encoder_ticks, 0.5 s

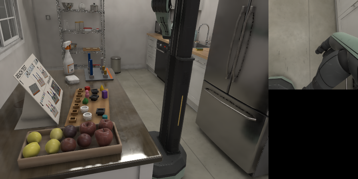R joints 126 50 59 4 -105 -1, -270 -547 1078, 34 42 -84, -43 -73 -54, 83, tips 19 -13 148, 20 125 148, 8 53 90, -14 48 80. Torso joints 781. Base. Camera 609 1398 1462, -23 -89 -39, -97 23 4
3479,2613,2722,2096,859,2032,83,19,-13,148,20,125,148,8,53,90,-14,48,80,781,0,0,2048

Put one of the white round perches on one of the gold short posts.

3479,2612,2723,2096,859,2032,83,20,-13,148,19,125,149,7,53,89,-14,48,80,734,0,0,2048
